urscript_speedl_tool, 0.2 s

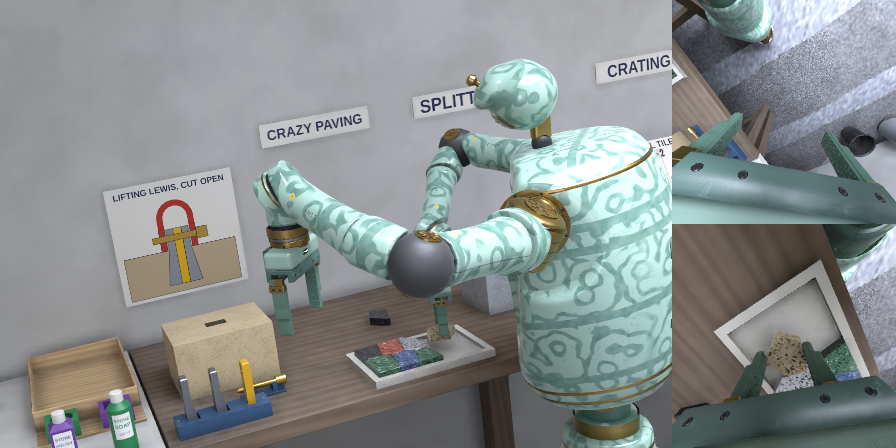R 135 750 1913, 0 100 0, 3 0 -100, 51. L -125 501 1407, 0 100 0, -36 0 -93, 110. Base. Camera 1608, -3 25 97, 99 14 0

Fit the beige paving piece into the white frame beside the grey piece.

speedl(in_tool([-0.003, -0.002, 0.026, 0.00, 0.00, 0.00]), a=5) # right
rq_move(161) # right
speedl(in_tool([0.000, 0.000, 0.000, 0.00, 0.00, 0.00]), a=5) # left
rq_move(0) # left
set_base([0.000, 0.000, 0.00])
